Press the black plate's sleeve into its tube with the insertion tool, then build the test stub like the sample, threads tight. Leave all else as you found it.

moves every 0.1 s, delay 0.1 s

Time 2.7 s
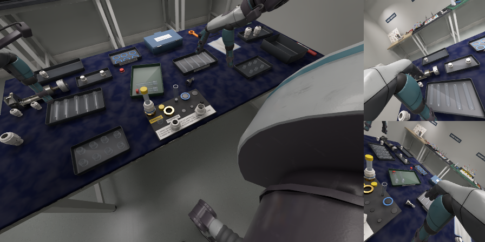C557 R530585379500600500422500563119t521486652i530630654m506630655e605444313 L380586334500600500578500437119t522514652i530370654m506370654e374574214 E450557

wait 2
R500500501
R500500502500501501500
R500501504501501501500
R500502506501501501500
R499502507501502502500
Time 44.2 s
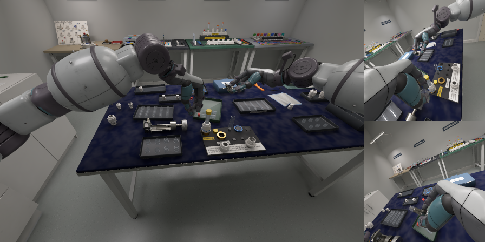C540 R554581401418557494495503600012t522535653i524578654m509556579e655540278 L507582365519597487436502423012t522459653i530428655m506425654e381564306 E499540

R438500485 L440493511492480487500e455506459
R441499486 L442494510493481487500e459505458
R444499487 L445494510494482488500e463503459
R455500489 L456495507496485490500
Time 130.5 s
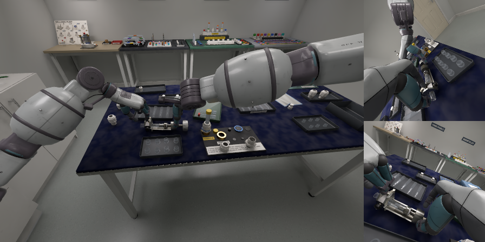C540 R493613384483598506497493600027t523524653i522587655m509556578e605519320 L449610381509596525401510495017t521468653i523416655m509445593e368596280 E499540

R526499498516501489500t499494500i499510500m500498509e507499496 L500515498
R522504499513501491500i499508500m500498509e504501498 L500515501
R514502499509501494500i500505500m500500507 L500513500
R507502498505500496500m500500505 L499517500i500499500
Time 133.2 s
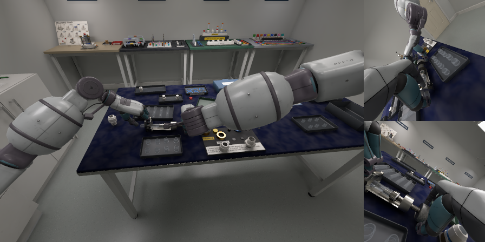C540 R504622384499595531499469595039t522517653i521598655m509555592e606524321 L449615380511595528401513495017t521468653i523415654m509445593e366600275 E499540

R500503500507500500500i500495500
R500503502505500500500t500499500i500495500
R500504503501500500500i501495500
R500504504496500500500i501495500 Li500498502
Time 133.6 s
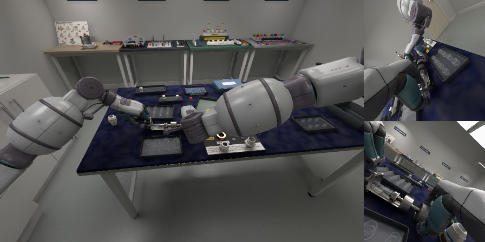C540 R504621384499592540499460592035t521518653i522591655m509555592e606527321 L449615380511595528401513495017t521468653i523415654m509445593e366600276 E499540

R501504505492500500500t501506500i501494499e499489499
R501502506487500499500t501519497i502483496m500500497e499487498 Le502503500
R500501508478500499500t502531494i504472492m500499496e505497497 Le503503501
R500500509470500500500t502534492i505469490m500500496e507511498
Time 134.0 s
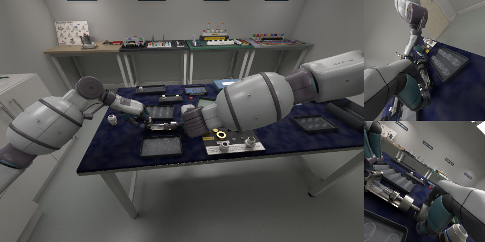C540 R504621384499595532498468595033t522519653i522589655m509555592e606524321 L449614380511595528401513495017t521468653i523416655m509445593e366600275 E499540

R500500510466500500500t502535492i505468490m500500496e505524501
R500500511464500500500t502534492m500500496e495531506 Le501499502
R500501511464500501500m500500496e484526510
R500501511464500501500m500500496
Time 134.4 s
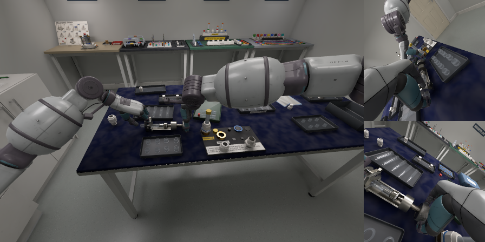C540 R504622385501599488499512599030t522520653i522588654m509555587e606533322 L449614380511595528401513495017t521468653i523416655m509445593e366599275 E499540

R500499510465500500500
R500497510466500500500m500500496 Li500497500
R500498507478500500500 Li500497500
R500498504492500500500
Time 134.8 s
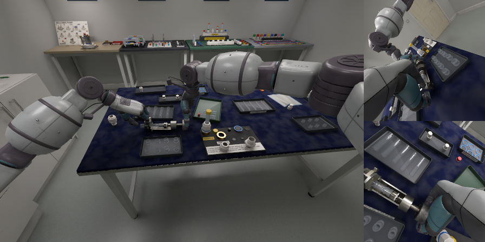C540 R504621386501576435499565576030t522521653i522588654m509555582e591542328 L449614380511595528401513495017t521468653i523416655m509445593e366599275 E499540

Rm500501498
hold
Rt500526495i504473493 Li500496502
R501500504498500500500t500510499i502489498m500500501
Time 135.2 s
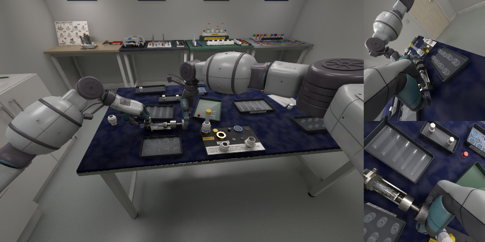C540 R504620386501571430499570571030t523522653i522589655m509555579e588543329 L449615380511595528401513495017t521468653i523417654m509445593e365599275 E499540

Rt500499500i500500499m500499501
R501501501510500500500i500500499e516490495 Li500495502
R501503498527500499500t500499500i500499500
R501504494536500500500t500498500i500501501
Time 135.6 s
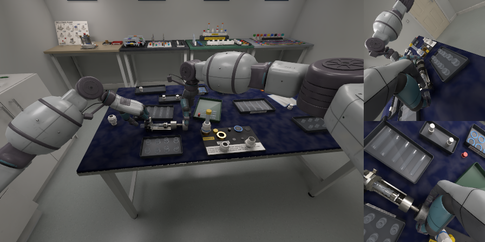C540 R504620386501571430499570571032t523521653i522591654m509555579e590541328 L449614380511595528401513495017t521468653i523416655m509445593e366599275 E499540

R500504493538500500500t500499500i499503501e540481482
R499505494536500500500e529478485
R499504494534499501500e520489489 Li500497501
R499505494532499501500t501504499e516505492
